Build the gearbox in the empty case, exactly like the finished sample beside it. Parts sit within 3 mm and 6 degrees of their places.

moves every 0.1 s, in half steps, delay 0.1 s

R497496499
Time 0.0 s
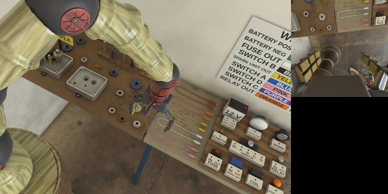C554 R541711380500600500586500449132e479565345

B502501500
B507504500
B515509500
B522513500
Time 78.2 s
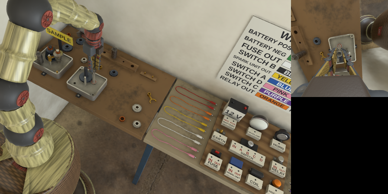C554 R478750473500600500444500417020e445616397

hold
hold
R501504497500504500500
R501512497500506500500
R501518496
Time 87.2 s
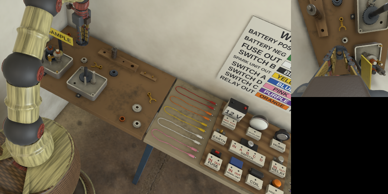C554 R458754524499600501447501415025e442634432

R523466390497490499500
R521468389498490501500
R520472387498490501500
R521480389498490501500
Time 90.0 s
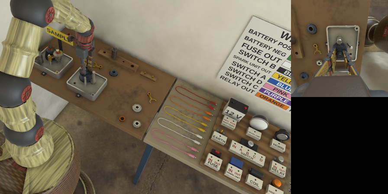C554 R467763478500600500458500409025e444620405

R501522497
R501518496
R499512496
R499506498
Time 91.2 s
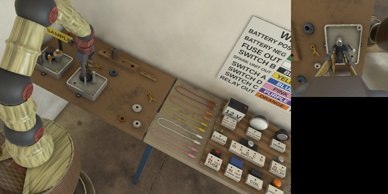C554 R467769478500600500458500409025e445623410

hold
hold
hold
R501496496
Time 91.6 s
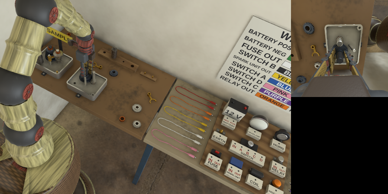C554 R468769478500600500458500409033e445623410

R501488496
R501472496
R499444498
R499422503500500500510
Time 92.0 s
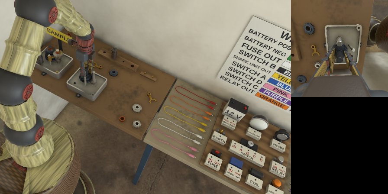C554 R468767478500600500458500409033e445622408

R496412518
R492424539500498500500
R488460570
R483498591500496500500
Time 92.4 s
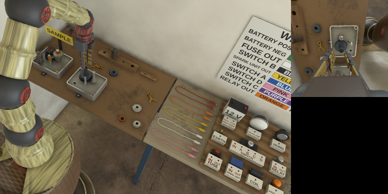C554 R466751482500600500459500409035e442618402

R479528598498494501500
R480538596500494500500
R481552587503496501500
R484562575503496501500
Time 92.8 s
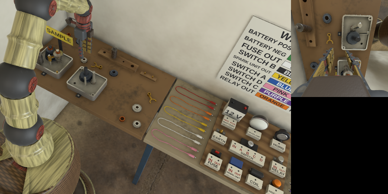C554 R462755504500600499462499408043e443628422

R489572555503496501500
R493574536504496499500
R497560516
R498538505
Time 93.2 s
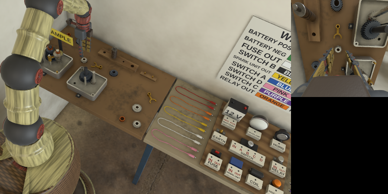C554 R460769514500600499464499407043e444636432

R501514497503500501500
R501502497
hold
hold
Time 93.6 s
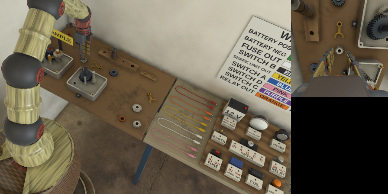C554 R460774515500600500464500407043e444638435

R499504498
R499512498
R499524498
R501532497
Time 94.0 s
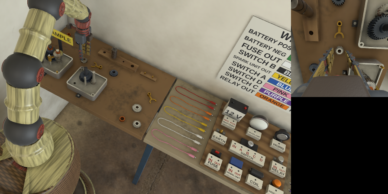C554 R460776516500600500464500407043e444640436

R501528496
R501518497
R499506498
hold
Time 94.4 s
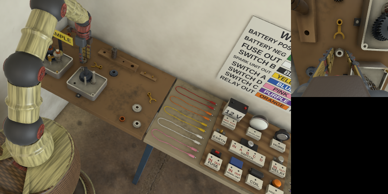C554 R460781516500600500464500407043e445642438

hold
R501496497500500500460
R501496497500500500460
R501496497500500500460
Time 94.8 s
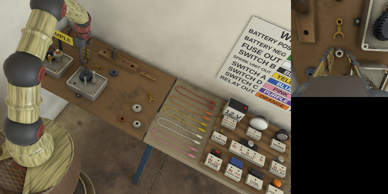C554 R460782516500600500464500407043e445643438

hold
R501496497500500500463
hold
hold
